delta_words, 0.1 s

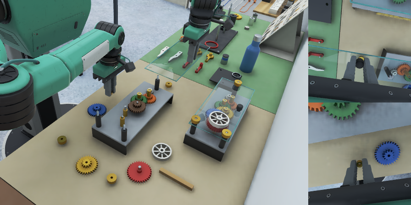R -104 562 695, -1 100 -1, -52 -1 -85, 13. L 172 455 780, 0 100 0, -52 0 -85, 17. Base. Camera 605, 6 65 75, 100 -9 0

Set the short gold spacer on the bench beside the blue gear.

R left 1 down 24 away 2 tipaway 0 close 12 L up 1 tipaway 0 close 16 B500500500
